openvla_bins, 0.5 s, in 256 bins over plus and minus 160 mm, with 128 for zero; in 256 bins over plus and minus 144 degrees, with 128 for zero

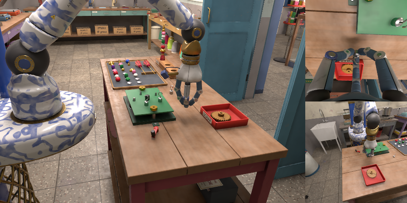R 123 4 869, -2 90 44, 23 -43 87, 11, tips 0 -13 145, 12 7 145, -12 7 145. Base. Camera 1300, 2 -90 -44

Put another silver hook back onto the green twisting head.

77 75 166 128 127 127 0 128 128 128 128 128 128 128 128 128 128 128 128
